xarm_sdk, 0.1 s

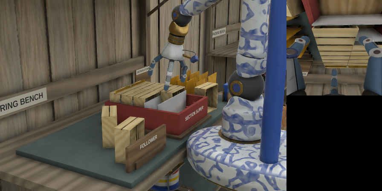R 391 -91 1029, 26 -3 -97, 51 85 11, 131, tips 0 -74 147, 64 37 147, -64 37 147. Base. Camera -279 1193 1373, 50 -82 -27, -86 -51 -1
arm.set_servo_cartesian([390.9, -91.2, 1029.2, 173.5, 13.6, 147.3])
arm.set_gripper_position(786)
arm.move_thumb(0.0, -74.1, 146.8)
arm.move_index(63.6, 36.8, 147.1)
arm.move_middle(-63.6, 36.9, 146.8)
base.move(0.0, 0.0, 0.0)

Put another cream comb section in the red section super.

arm.set_servo_cartesian([390.5, -102.1, 1045.1, 173.5, 13.6, 144.3])
arm.set_gripper_position(751)
arm.move_thumb(0.0, -71.1, 147.8)
arm.move_index(59.6, 34.8, 148.1)
arm.move_middle(-59.6, 33.9, 147.8)
base.move(0.0, -0.1, 0.0)
